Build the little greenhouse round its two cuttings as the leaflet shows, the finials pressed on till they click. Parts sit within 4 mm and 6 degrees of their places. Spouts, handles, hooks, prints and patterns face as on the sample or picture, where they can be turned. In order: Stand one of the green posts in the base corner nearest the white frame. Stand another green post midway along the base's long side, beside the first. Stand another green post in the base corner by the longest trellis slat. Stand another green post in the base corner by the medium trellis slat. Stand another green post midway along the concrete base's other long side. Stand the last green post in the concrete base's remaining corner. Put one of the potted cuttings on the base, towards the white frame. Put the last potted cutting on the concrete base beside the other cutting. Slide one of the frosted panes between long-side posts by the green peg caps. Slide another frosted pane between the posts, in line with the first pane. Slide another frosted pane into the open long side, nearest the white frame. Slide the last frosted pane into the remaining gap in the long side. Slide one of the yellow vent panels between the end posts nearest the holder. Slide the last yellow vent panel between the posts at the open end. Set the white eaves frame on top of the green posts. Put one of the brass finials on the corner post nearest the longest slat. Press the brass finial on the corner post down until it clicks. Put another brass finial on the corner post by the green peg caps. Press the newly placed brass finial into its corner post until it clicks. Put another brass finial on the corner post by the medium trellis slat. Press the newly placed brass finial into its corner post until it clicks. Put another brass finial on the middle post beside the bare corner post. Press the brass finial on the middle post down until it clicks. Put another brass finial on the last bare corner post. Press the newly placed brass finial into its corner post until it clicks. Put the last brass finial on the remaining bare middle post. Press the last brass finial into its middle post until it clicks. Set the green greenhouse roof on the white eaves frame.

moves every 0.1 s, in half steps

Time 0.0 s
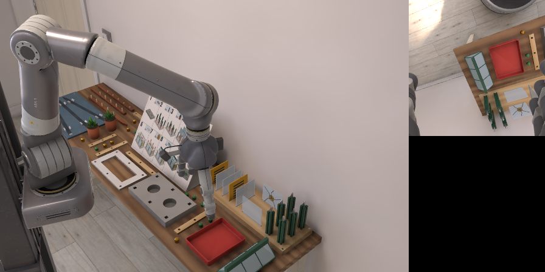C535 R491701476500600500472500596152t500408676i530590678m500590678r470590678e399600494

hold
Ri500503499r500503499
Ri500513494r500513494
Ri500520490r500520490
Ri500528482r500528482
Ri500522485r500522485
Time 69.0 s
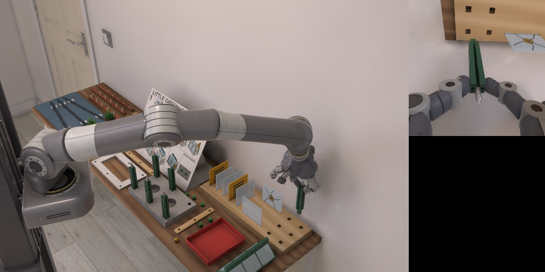C535 R576748531520595525436493576012t500481675i530603672m500517678r470604672e468660493

R420440523i500493504r500494503e451406466
R405464527
R399486530i500496502
R397498532r500498500
R397502532
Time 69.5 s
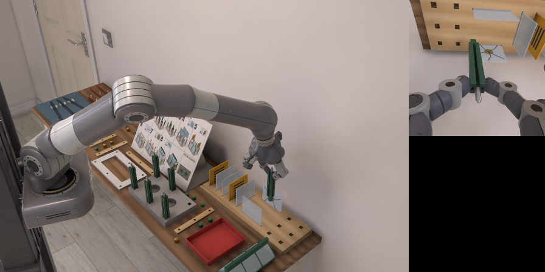C535 R547739540520595525436494576012t500481675i530595676m500517678r470596676e452636486

R397502532r500497501
R395502532
R395502532
R397502532
R397502532
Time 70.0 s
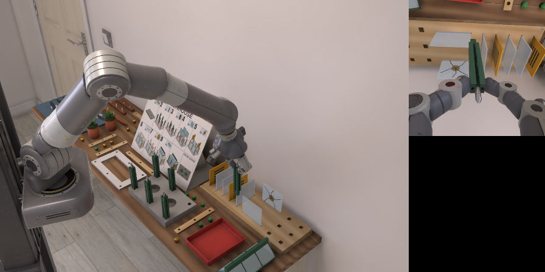C535 R519740549520595525436494576012t500481675i530594676m500517678r470594676e437620488

R397502530
R397502530
R397504532
R399508532
R403524529
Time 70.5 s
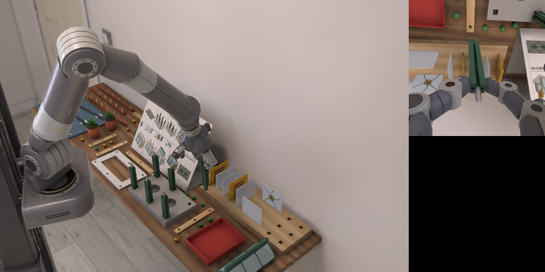C535 R490742558520595525436494576012t500481675i530594676m500517678r470594676e422608495

R413544526
R436568521
R459582514e547520534
R479570507e548524530
R492550501e534518530
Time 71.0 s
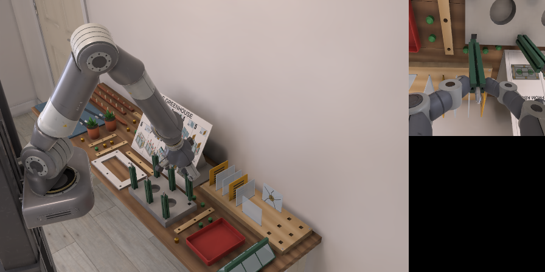C535 R478760562519595525435493576012t500481675i530594676m500517678r470594676e428610505

R496526501e517510520
Re505502507
R502498498500500500500e500500500
hold
R500500500
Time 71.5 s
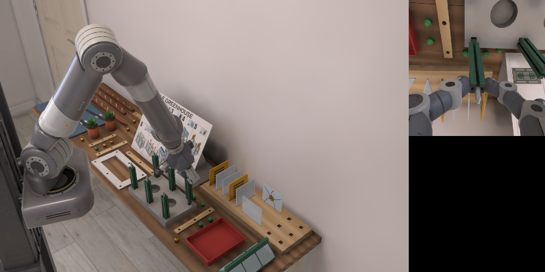C535 R477762562519595525435493576012t500481675i530594676m500517678r470594676e430611507

hold
hold
R500502500500498502500
R502504500503498504500
R502508500
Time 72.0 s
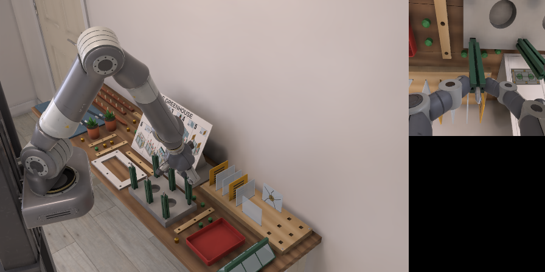C535 R477763562517595526435491575012t500481675i530594676m500517678r470594676e432612505

R500510500
R500510502
R500510502
R500512498
R498514498
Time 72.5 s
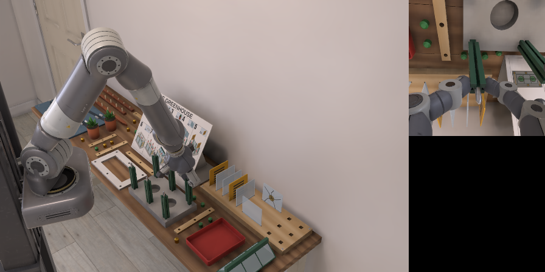C535 R478765562518595527435491575012t500482675i530594676m500517678r470594676e434614507

R498514500
R500516500
R500518500
R500518500
R500516500t500532483
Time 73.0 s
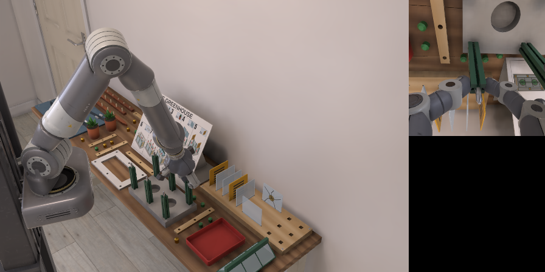C535 R478768562518595527435491575012t500482674i530594676m500517678r470594676e435615510

R500516498
R500514498
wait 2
R498508500t500525488m500459476
R498506500t500509497m500484494
R500504500t500499500m500500501
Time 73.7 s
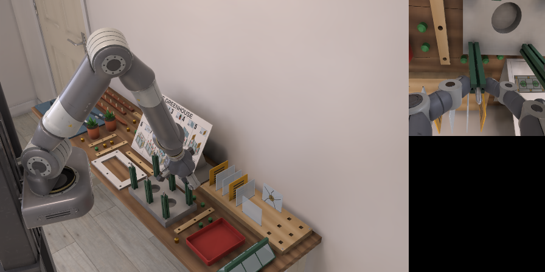C535 R477769562518595527435491575013t500481675i530594676m500517678r470594676e436615511

R500498500t500498500m500502500
R500474500t500497500m500502500
R498446502t500496499m500503499
R493420507t500494500i500514493m500505499r500514493e445466455
R482412519498500500500t500495501i500517491m500505500r500520489
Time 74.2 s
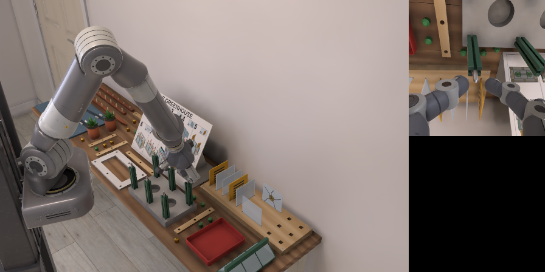C535 R477758563518595526435491576022t500476674i530597675m500522678r470596675e428610503

R461440544496498503500t500488501i500521488m500512500r500522486
R442474566497500504500t500481501i500518488m500518500r500516489
R434496576497500504500t500480500i500513490m500520500r500512491
R433504574497500504500t500485500i500508493r500508494e489496556
R435508571496500503500e493500555
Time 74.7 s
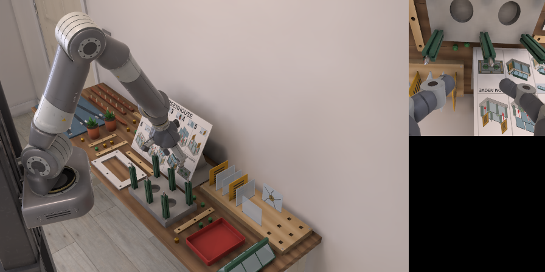C535 R462750580515596523435492576063t500456676i530622659m500543678r470622659e419605513

R437510569496500503500r500502498e492502558
R433510574497500504500
R430510576497500504500
R430510576496500503500
R430510578496500503500
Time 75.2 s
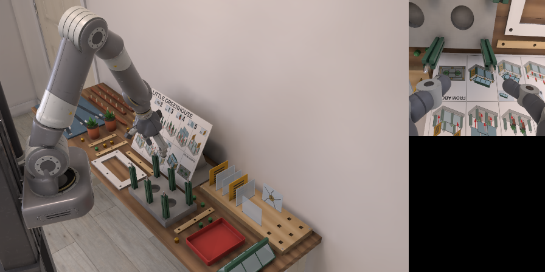C535 R444753600513597519436494576069t500453676i530624657m500545678r470624657e416607530

R428510578497500504500
R430510578497500504500
R430510578497500504500
R430510578496500503500
R430510578496500503500
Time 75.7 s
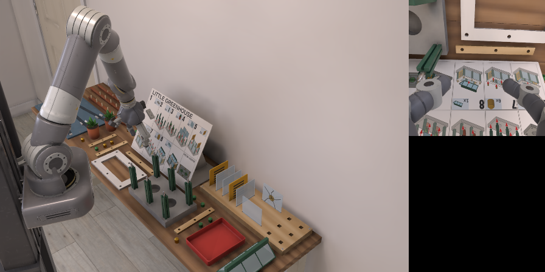C535 R424756622510598514437495577069t500453676i530624657m500545678r470624657e415612548

R428510578497498504500
R430510576
R430510576499500504500
R428508578497500504500
R430508578496500503500
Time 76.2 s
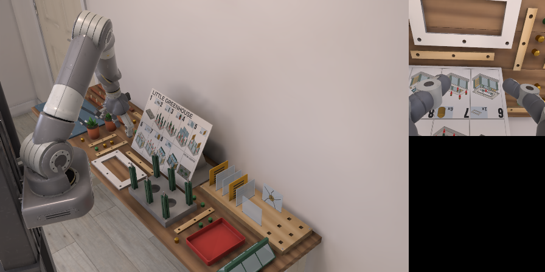C535 R404759644506599511437496577069t500453676i530624657m500545678r470624657e412622566

R430510578496500503500
R430510576497500504500
R430510578499500504500
R432510578498500502500
R430510576496500503500
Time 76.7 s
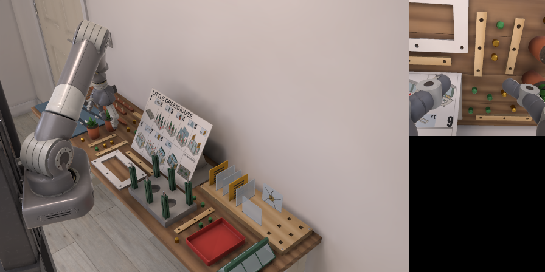C535 R385762666503600506437497578069t500453676i530624657m500545678r470624657e405636583

R430510576497500504500
R430510578499500504500
R430510578499500504500
R431516574498500502500
R439526569498500502500
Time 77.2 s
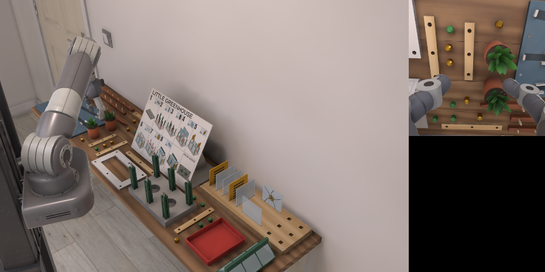C535 R365765687500600502437499578069t500453676i530624657m500545678r470624657e391656599

R456534550
R479538525
R497526508
R502510502
hold
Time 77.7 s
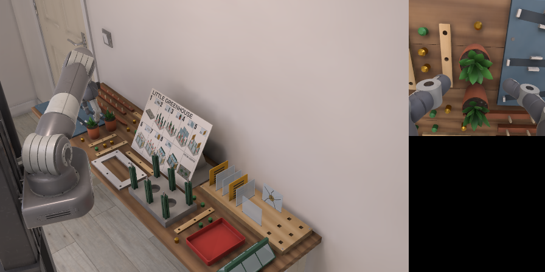C535 R359773694499600501437499578069t500453676i530624657m500545678r470624657e384669604

hold
hold
hold
R509488507500496500500
R521480519502490498500
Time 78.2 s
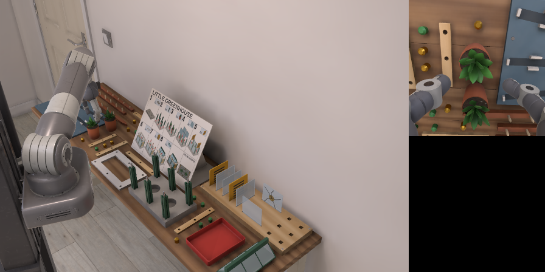C535 R360772695499600502436498577069t500453676i530624657m500545678r470624657e384669604

R539484533505482493500
R553496545509476493500
R557502549509474493500
R555502545509476493500
R534510530507484495500
